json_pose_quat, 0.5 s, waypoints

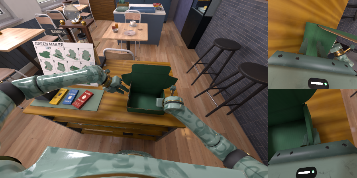R 461 -152 822, 57 -2 -82, 0 -100 2, 9. L 465 96 896, 13 -63 -77, 0 -77 63, 30. Base. Head 6 53. Camera 147 7 1347, 60 6 -80, 10 -100 0
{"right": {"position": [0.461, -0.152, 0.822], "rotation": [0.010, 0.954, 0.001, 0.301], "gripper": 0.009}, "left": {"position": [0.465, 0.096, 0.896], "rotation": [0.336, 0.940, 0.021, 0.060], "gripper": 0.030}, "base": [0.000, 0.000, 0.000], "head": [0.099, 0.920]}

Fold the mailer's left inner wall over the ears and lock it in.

{"right": {"position": [0.461, -0.153, 0.821], "rotation": [0.023, 0.952, 0.006, 0.305], "gripper": 0.002}, "left": {"position": [0.463, 0.068, 0.879], "rotation": [0.308, 0.940, 0.041, 0.142], "gripper": 0.041}}
